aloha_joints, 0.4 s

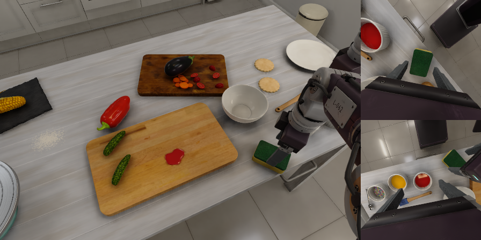R joints 9 37 67 0 76 -9, 506 -256 158, 0 0 -100, 0 100 0, 110. L joints -36 49 66 -4 64 74, 463 -85 68, 6 4 -100, -59 81 0, 79. Torso joints 632. Camera 293 278 643, 53 -22 -82, -40 -91 -2
[-0.630, 0.847, 1.151, -0.073, 1.122, 1.289, 0.72, 0.151, 0.639, 1.172, -0.001, 1.331, -0.150, 1.00, 0.632]

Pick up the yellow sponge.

[-0.628, 0.912, 1.204, -0.078, 1.003, 1.289, 0.72, 0.151, 0.638, 1.173, -0.001, 1.330, -0.150, 1.00, 0.632]
